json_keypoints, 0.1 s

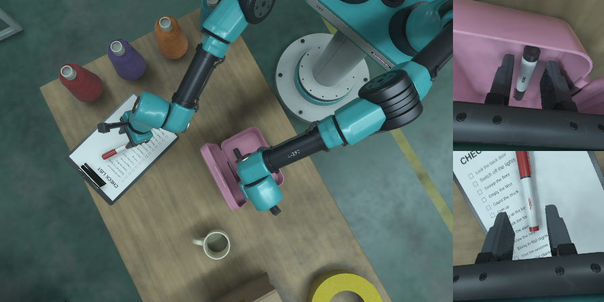R 943 -303 85, 54 -20 -82, -35 -94 0, 40. L 778 62 30, -10 -24 -97, 94 -35 -1, 35. Camera 869 33 1128, -10 -8 -99, -68 74 1
{"right": {"points": [878.3, -278.8, 183.7, 953.3, -274.6, 85.4, 932.1, -331.2, 85.4]}, "left": {"points": [789.6, 90.4, 146.1, 803.2, 52.3, 29.8, 752.2, 71.5, 30.4]}}

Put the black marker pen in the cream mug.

{"right": {"points": [865.2, -273.3, 220.8, 940.2, -269.0, 122.4, 919.0, -325.6, 122.3]}, "left": {"points": [789.4, 90.5, 139.1, 803.2, 52.4, 22.9, 752.2, 71.6, 23.3]}}
